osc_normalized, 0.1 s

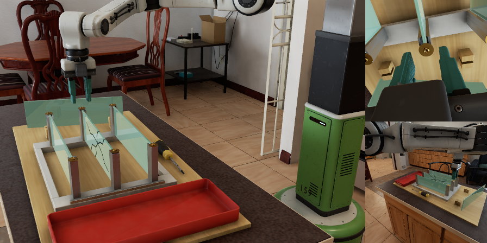R 871 -117 170, 0 0 -100, 100 1 0, 36. Base. Camera 1110 1123 551, -40 -85 -35, -90 43 1

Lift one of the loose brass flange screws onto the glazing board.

[0.000, 0.000, -0.028, 0.000, 0.000, 0.000, 0.24, 0.000, 0.000, 0.000]
